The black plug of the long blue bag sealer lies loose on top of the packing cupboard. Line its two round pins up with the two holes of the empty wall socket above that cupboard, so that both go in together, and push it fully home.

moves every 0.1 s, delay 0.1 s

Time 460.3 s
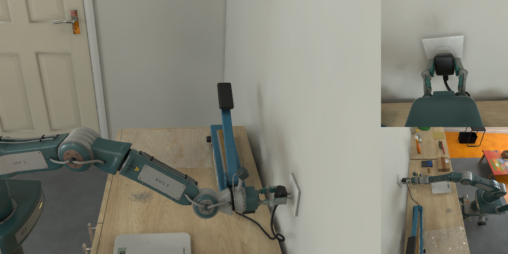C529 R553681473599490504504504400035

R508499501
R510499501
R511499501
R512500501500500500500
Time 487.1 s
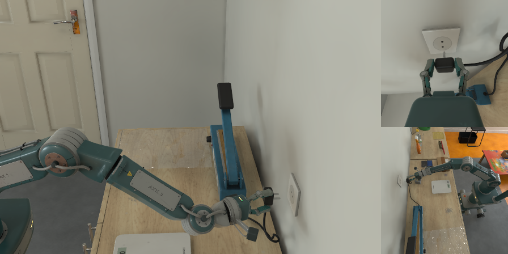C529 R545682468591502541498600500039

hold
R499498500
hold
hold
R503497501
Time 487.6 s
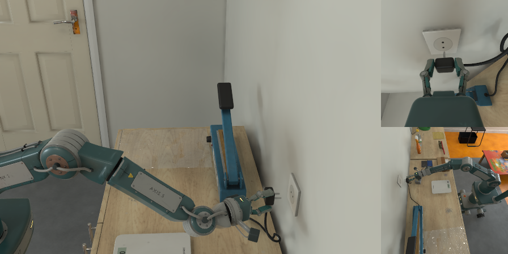C529 R545682468591502541498600500039

R507497502501500499500
R510497503
R510497502500501499500
R508496502
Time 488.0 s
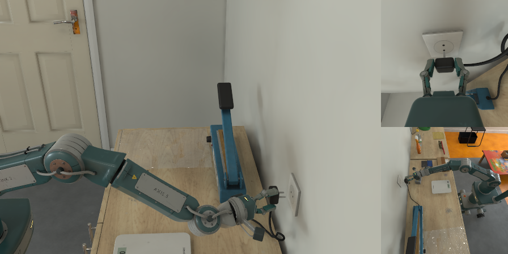C529 R548682469591501541499600501039

R506498501
R503498500
hold
hold
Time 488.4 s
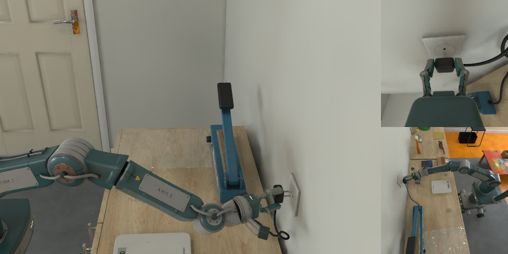C529 R551681469591501540499600500039

hold
R499499499
R500499498
R501499497
R502498498
R503498500
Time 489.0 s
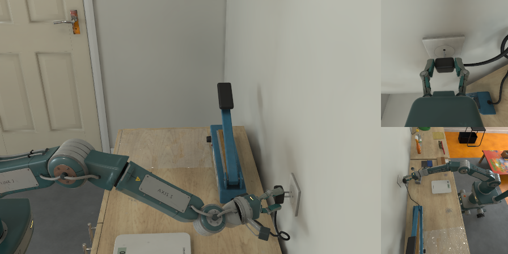C529 R552682468591501541499600500039

R503498501
R503498500
R503498500
hold
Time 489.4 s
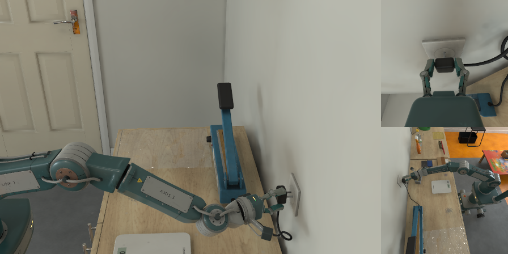C529 R553682469591501541499600500039

hold
hold
R501498499
R503498499
R505497499
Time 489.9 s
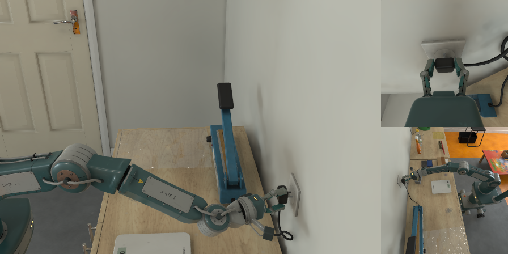C529 R554682469591501541499600500039

R506497499
R506497500
R506497500
R506497499
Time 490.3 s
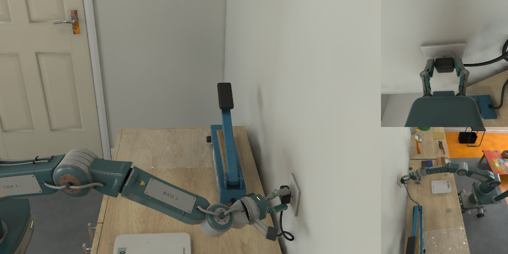C529 R556682469591501541499600500039

R506497500
R507497500
R508497500
R509497500
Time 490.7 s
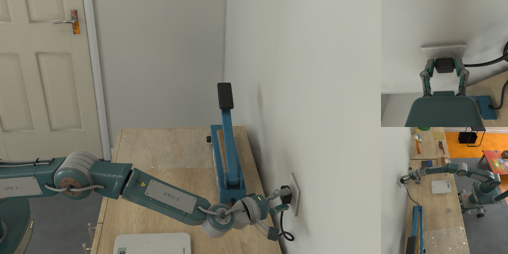C529 R556682469591501542499600500039

R509497500
hold
R498498500500501500500
R498498500501501500500
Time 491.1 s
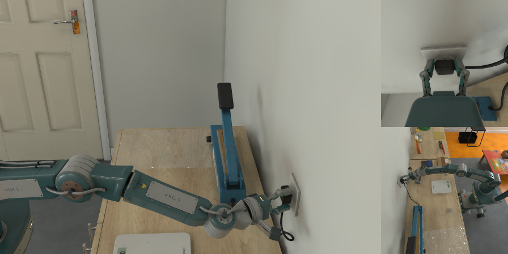C529 R557682469591501542499600500040

hold
hold
hold
hold
R499498499500501500513
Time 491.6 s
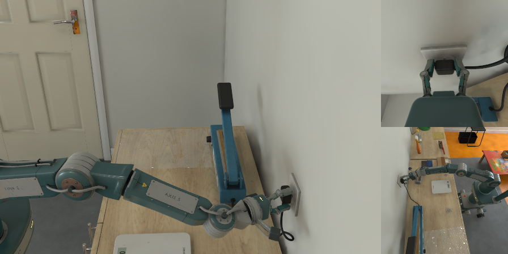C529 R557682469591501541499600500039

hold
R499498500
hold
R497498500
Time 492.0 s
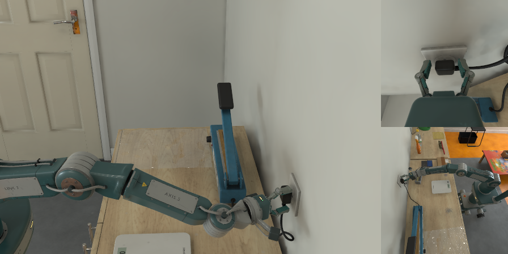C529 R557682468591501540499600500052

R493498500
R489497501501501500500
R485499502500504500500
R483498504500508500500
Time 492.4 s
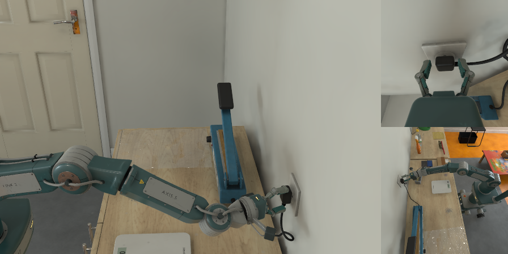C529 R554681469592500539499600501052

R485498506500511500500
R489499508500512500469
R494499509500513500500
R497498508500512500500
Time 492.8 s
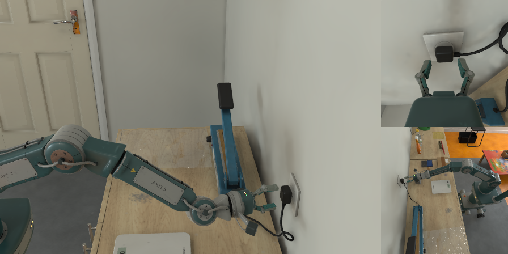C529 R549682471597500523500600501048

R500499506500510501500
R501499503500507501500
R500498501
hold
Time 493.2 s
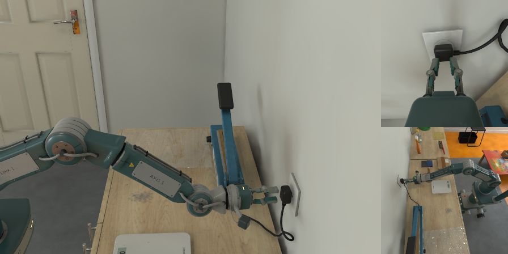C529 R549682473599501510499600501021

hold
R499499500500500500479
hold
hold
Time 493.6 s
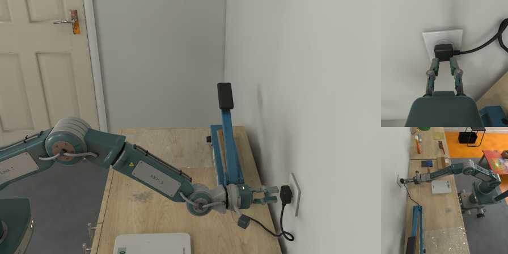C529 R549682474599501510499600501018

hold
hold
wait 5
R498498500
hold
